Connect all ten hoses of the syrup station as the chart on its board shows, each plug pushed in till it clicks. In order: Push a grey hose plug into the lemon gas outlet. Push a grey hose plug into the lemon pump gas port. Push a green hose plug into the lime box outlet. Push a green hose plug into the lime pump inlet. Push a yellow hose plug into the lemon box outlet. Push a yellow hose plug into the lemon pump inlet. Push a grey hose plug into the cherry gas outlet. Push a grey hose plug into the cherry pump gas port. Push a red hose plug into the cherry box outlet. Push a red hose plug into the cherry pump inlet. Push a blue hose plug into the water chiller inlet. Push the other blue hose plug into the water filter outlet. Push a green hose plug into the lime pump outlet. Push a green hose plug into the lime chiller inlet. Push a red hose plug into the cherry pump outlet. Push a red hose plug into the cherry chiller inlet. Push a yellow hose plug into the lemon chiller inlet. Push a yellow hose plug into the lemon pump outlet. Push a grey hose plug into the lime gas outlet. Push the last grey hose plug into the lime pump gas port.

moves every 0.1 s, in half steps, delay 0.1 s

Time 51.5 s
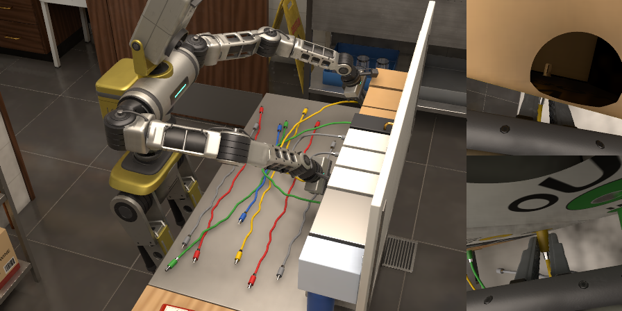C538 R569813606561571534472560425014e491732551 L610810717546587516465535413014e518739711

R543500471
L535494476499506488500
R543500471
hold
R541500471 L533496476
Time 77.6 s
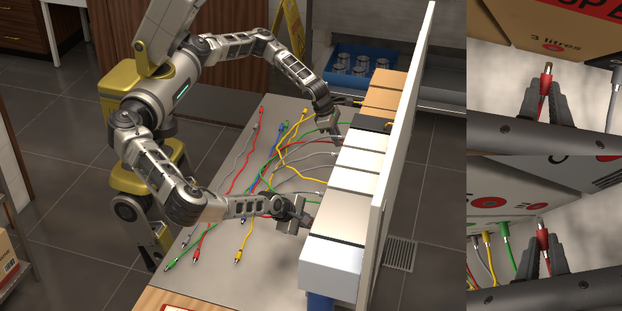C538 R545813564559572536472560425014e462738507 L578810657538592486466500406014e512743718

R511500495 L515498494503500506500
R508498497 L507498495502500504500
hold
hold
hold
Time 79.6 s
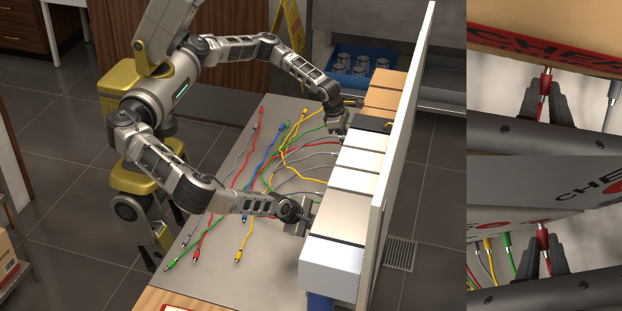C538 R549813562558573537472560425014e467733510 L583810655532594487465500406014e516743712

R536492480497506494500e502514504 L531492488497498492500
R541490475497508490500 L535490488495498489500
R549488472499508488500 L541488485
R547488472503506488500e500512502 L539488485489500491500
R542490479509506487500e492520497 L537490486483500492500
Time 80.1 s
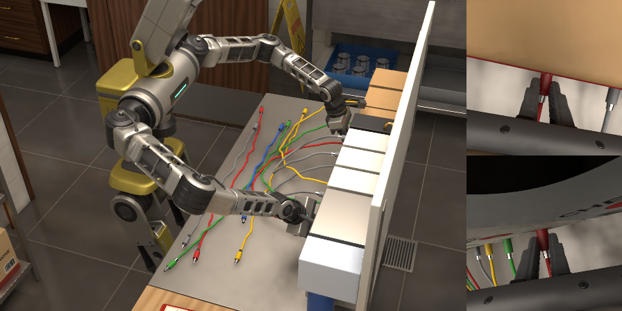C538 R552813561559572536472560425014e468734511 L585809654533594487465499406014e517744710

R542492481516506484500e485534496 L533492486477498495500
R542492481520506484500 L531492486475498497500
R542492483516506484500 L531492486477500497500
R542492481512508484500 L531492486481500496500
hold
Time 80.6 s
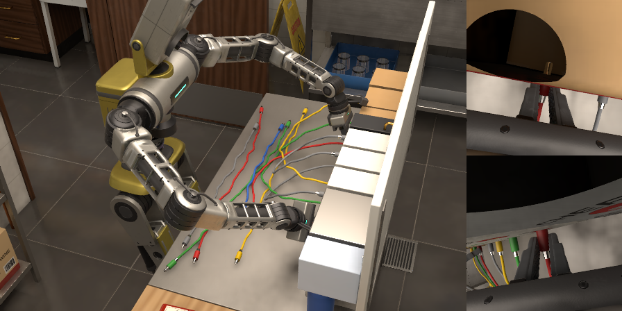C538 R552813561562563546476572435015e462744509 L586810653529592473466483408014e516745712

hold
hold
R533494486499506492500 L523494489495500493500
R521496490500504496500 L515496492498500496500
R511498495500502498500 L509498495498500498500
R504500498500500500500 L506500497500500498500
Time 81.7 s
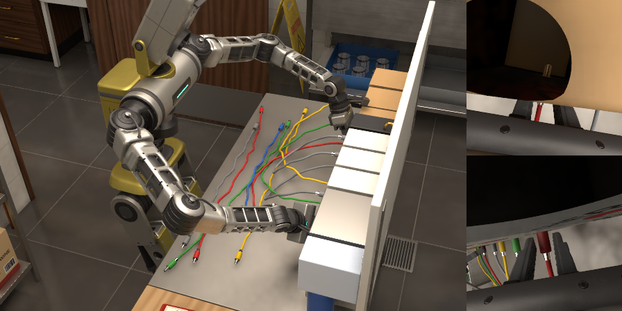C538 R553813561563562548476573436024e460746508 L587809653528591471466481408024e515745712

R496498498 L496498502
R487488491 L495484507
R474474481 L489466511
R456456467 L484442518
R441442457 L478426523
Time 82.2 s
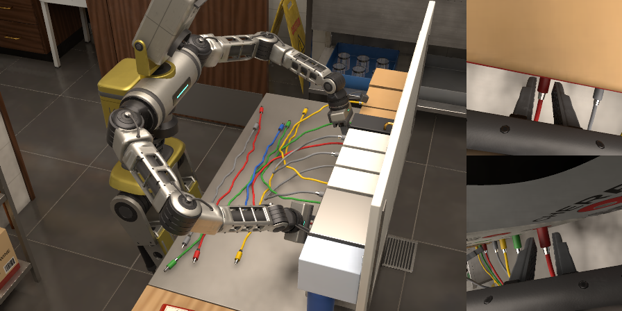C538 R549810559562562548476573436024e457744505 L585806655528591470466481408023e514743715

R434436451 L475416527
R432434452 L473416529502500500500
R432432452 L469418532502494500500
R433432458498502502500 L465424532502488500500
R439440479495512509500e434448484 L465442528502482502500
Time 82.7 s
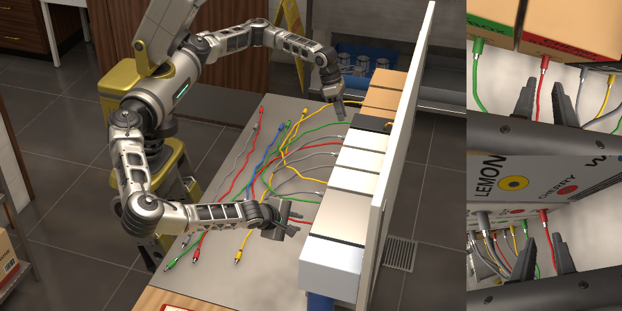C538 R532793546563562547476573436024e435733494 L578784662529591472467482407023e507734724

R448450500493520513500e461450492 L467462526502476502500
R462462519492524517500 L469482524504470502500
R471472532490528519500 L470490522504468500500
R480480539490532519500 L470496520504468502500
R483482540490532517500 L468500522504468502500
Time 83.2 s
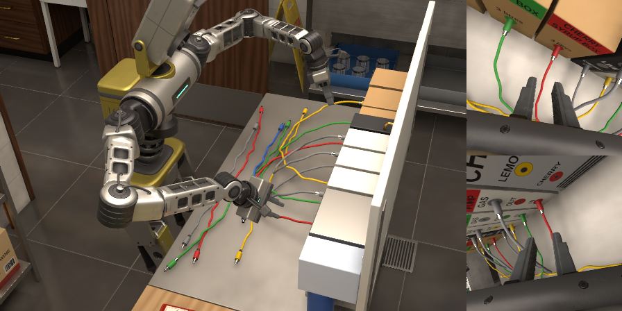C538 R519781546561572531456564437024e426723491 L569774669534592482490484402023e500730730

R487484540488532518500 L468502520506468501500
R488486538488532518500 L468504520506468501500
R488490538490532517500 L468508522504468502500
R487494540490532519500 L466510522504468502500
R479496545490532519500 L466512522504468502500
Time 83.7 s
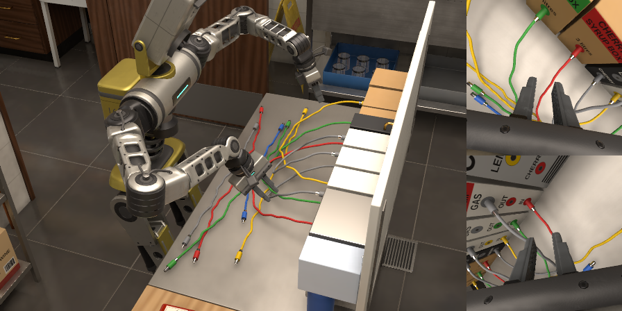C538 R515777557554584505430549448024e444719496 L560775674537593497521489403023e496728733

R471496548490530517500 L466516522504468500500
R467498548488530519500e585474559 L466518522504468500500
R467500548488530519500e582474567 L464520522504468502500
R472504550490530517500 L464524522504468502500
R474506549490532517500 L464528522506468501500
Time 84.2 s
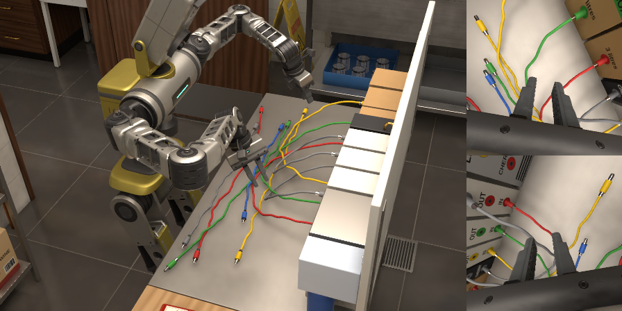C538 R507776570537591482410530467024e468712511 L550779680535593512549493413023e493727735

R474508549490532519500 L464530522506468501500
R476512549490530519500 L468532520504468500500
R476516551490530519500 L468536520504468502500
R474520551490530519500e540492582 L468540520504468502500
R476540549490528517500e536502582 L468544522504468502500
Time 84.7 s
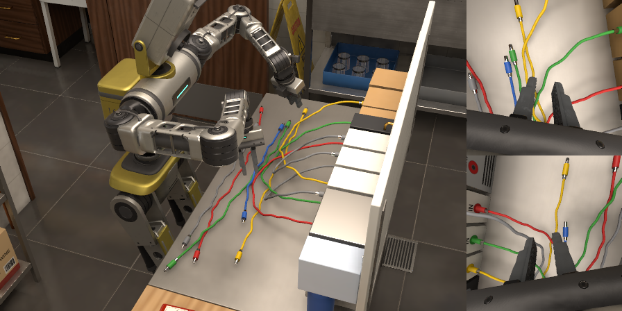C538 R500779583513593465401511494024e484713532 L541788686528592526573497432023e492728735

R479564545490526515500e530532569 L464546522504468502500
R485586530495518511500 L464546522504470500500e502506498
R493594513498508504500 L464544520504472500500e504502498
R498582504 L468534518504476500500
R498562502 L472526515502484500500
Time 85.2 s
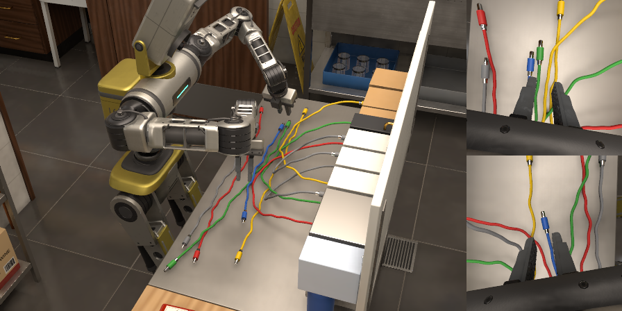C538 R495797593494591458401500513024e491722549 L531800692519591537590499456023e493730735

R500536500 L479514510500492502500
hold
hold
hold
hold
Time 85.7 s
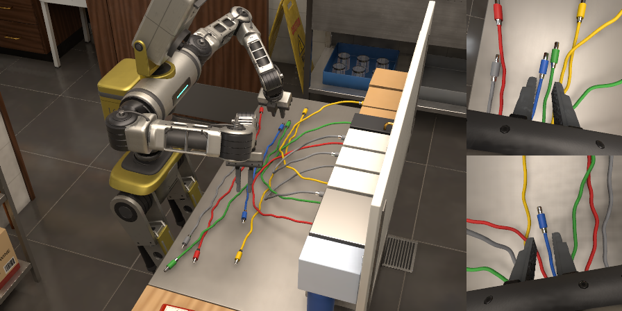C538 R495806593495591458401500513024e491727550 L527804694515591539593500463023e492730735

R499518492 L503518508
R498536484 L506536515
R497550478500498500500 L508550519
R497556474 L509556521502498498500
R497552474 L509554521
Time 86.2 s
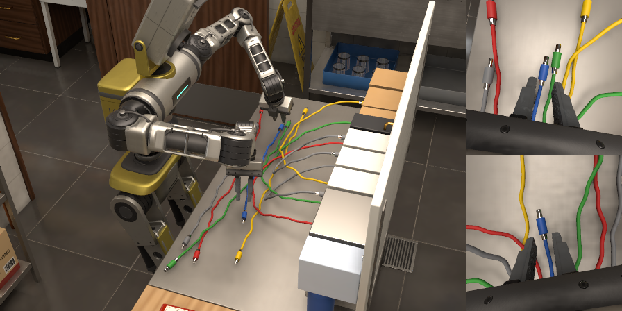C538 R494814589495591458401500512024e491730549 L528812698515591539593500464023e492731735

R497544478 L508546519
R498534486 L506532515
R497522490 L503520510
R500510496 L500510504
R500504498 L498504500
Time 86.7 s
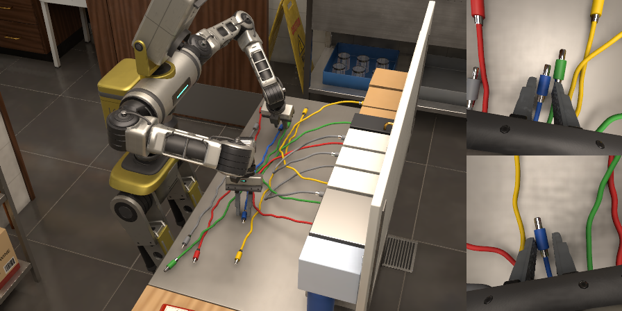C538 R494824585495591458401500512024e489736547 L530822702515590540593500464023e493734734

L490502503
L481502506
L484508504
L494514499
L500512498
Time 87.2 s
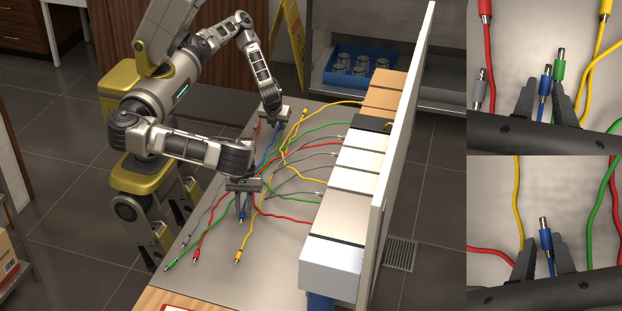C538 R494824585495591458401500512024e489736547 L527823702516590540593499464023e492733735

R500500500500500500477 L500510498498500502477
hold
hold
hold
hold
hold
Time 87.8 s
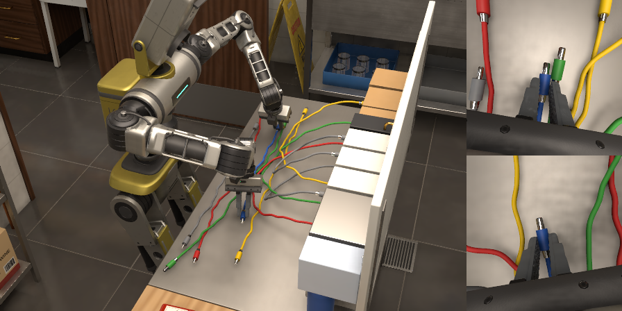C538 R494824585495591458401500512015e489736547 L528823702516590540594499465015e493733735

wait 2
L496510500500502502510
L496510500500502502508
hold
L498510500498500504500
L498502496
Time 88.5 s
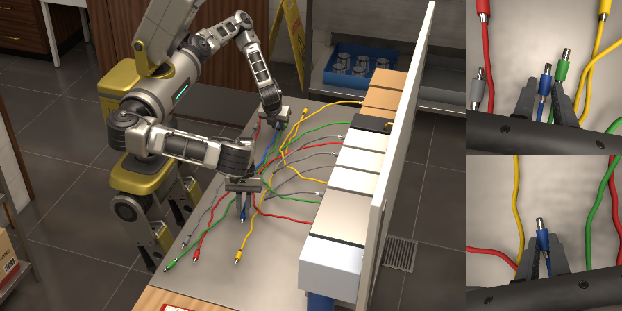C538 R494824585495591458401500512015e489736547 L527823702517590540593498464023e492733735

L497488490
L498468484
L499446478
L499436474
L499438474
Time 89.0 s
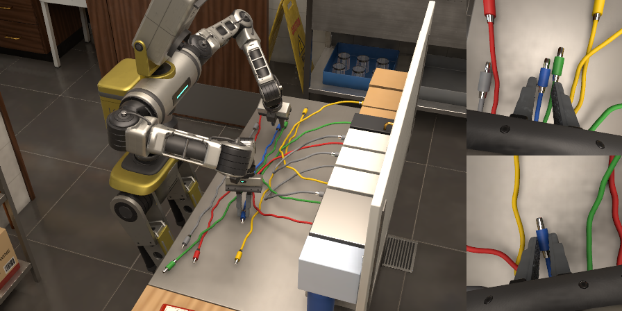C538 R494824585495591458401500512015e489736547 L527816699516591539593500464023e492732735

L499450478
L500464484
L501478492
L500492498
hold
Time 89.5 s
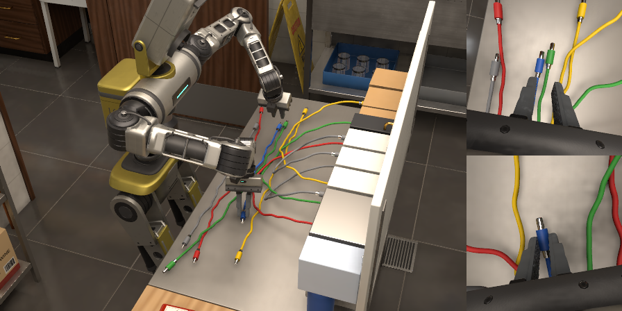C538 R494824585495591458401500512015e489736547 L527804694515591539593500464023e492730735

hold
L497520510
L496540521500498500500
L499552526
L503558528500498500500
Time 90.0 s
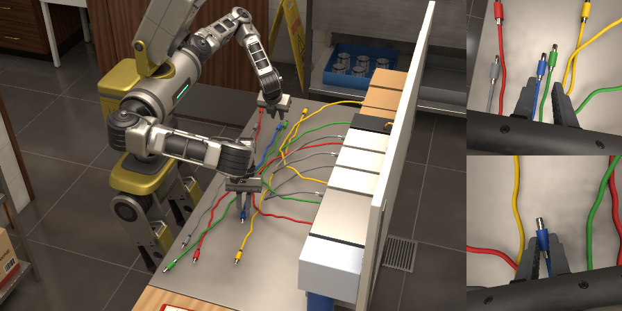C538 R494824585495591458401500512015e489736547 L526807695515591540593500464023e492730735

L505554524
L506542517
L506530513
L505522509
hold
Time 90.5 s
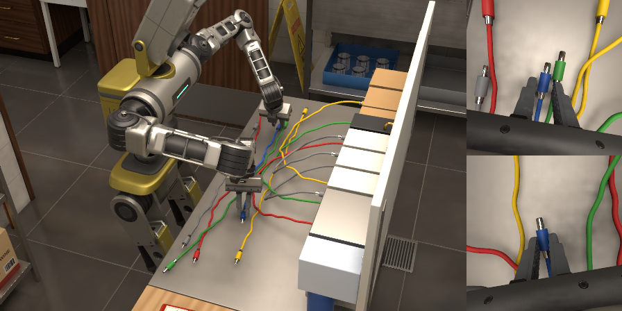C538 R494824585495591458401500512015e489736547 L527821702515591540594500465023e492733735

L498502502
L489500505
L481502506
L484510504
L494516499
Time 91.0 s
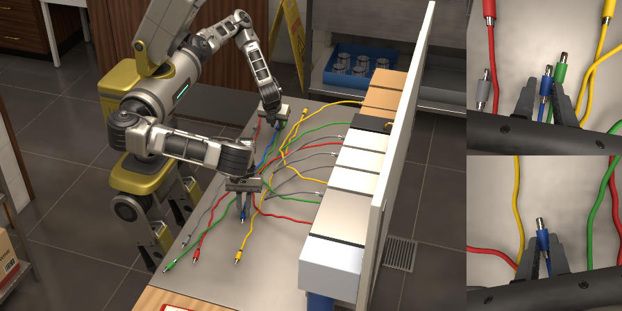C538 R494824585495591458401500512015e489736547 L526822703515591540594500465023e491732735

hold
L498514498500500502478
R502500502
hold
hold
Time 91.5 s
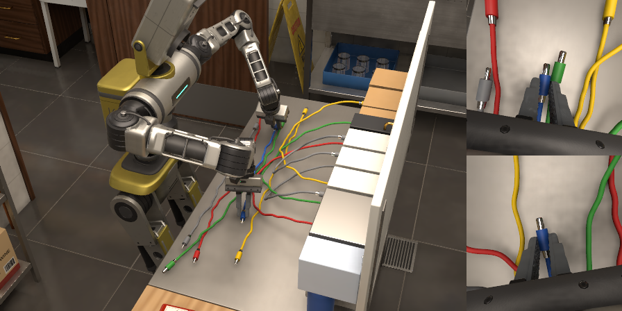C538 R494824585495591458401500512015e489736547 L525822703517590541594498466015e492733735

hold
hold
L490504501
L484496504
L477496507
L471498507498500502510
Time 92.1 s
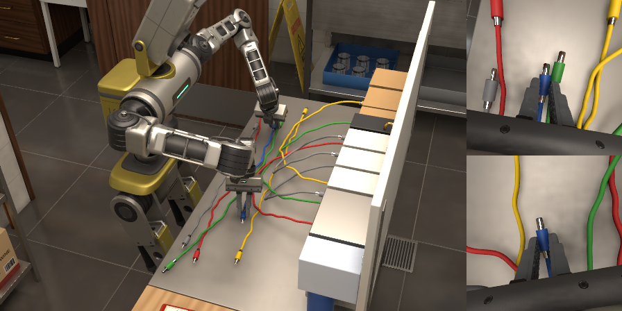C538 R494824585495591458401500512015e489736547 L523822703515590540594499465014e491732736

L480498504498500502509
L494500503500500500500
hold
hold
hold
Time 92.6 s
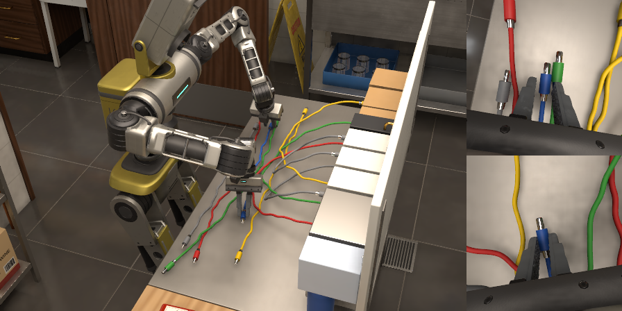C538 R494824585495591458401500512015e489736547 L520822704515590540594500465023e489730737

hold
hold
L502502500
L506502497
L510502497500500500512
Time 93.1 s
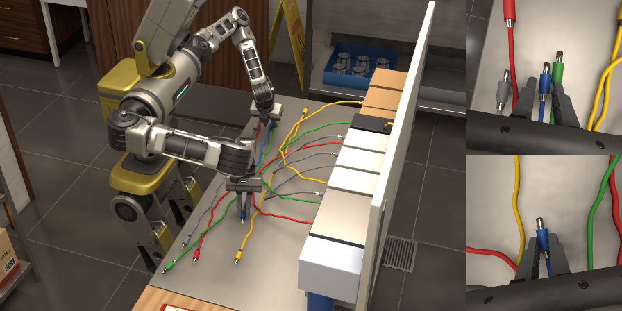C538 R494824585495591458401500512015e489736547 L520822704515590540594500465023e489730737

L513502494
L513500494500500500515
L508500497
L502500500
L500492500
